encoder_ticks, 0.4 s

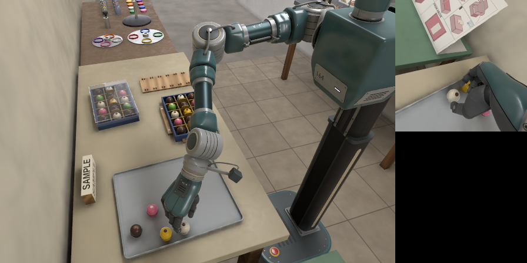R joints 85 6 -110 79 -124 41 -123, 580 177 906, 1 2 -100, 79 61 2, 22, tips 15 21 125, 15 73 126, 6 43 74, -10 41 66, -22 39 59. Torso joints 751. Base. Camera 653 523 1559, -22 -70 -68, -96 29 0
3019,2116,792,2945,635,2517,643,22,15,21,125,15,73,126,6,43,74,-10,41,66,-22,39,59,751,0,0,2048

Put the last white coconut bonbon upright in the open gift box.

3013,2114,791,2936,631,2512,644,22,15,21,125,15,72,125,6,43,74,-10,41,65,-21,40,59,751,0,0,2048
